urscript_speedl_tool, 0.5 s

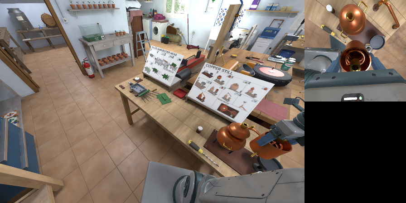R 468 390 167, -1 100 0, 100 1 -6, 79. Base. Camera 690, 0 70 71, 100 0 0

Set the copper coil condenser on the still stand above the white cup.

speedl(in_tool([-0.032, 0.183, 0.144, 0.01, 0.00, -0.48]), a=5)
rq_move(95)
set_base([0.000, 0.000, 0.000])
